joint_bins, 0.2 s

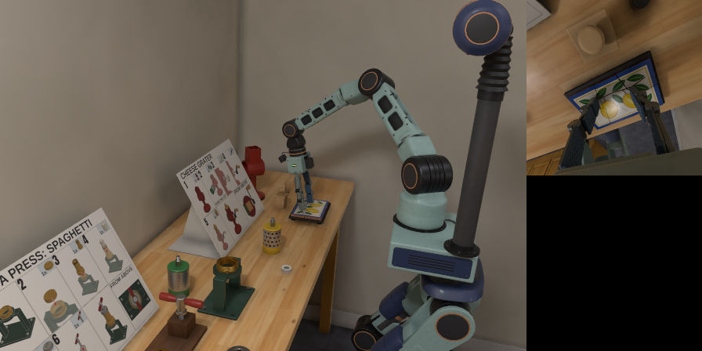R joints 56 52 34 86 -34 66 -1, 436 -304 50, -23 4 -97, -17 -99 0, 64. Torso joints 321. Base. Camera 70 1398 782, 28 -90 -34, -95 -31 3

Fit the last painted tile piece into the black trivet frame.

129 125 129 128 130 130 127 132 128 128 128 128
